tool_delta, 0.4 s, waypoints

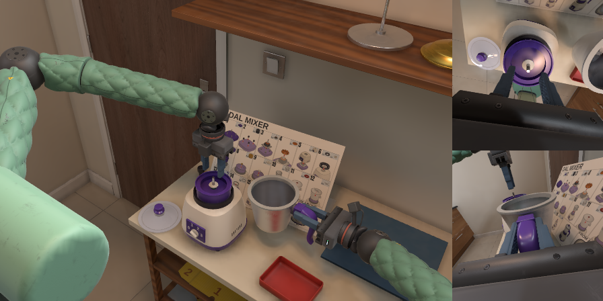R 207 840 818, -79 2 62, 62 -1 79, 29. L -37 790 939, 0 100 1, 80 1 -60, 45. Base. Camera 1039, 0 61 79, 100 0 0

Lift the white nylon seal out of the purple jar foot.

R434512502501502500471 L498502501500500500500 B499500500
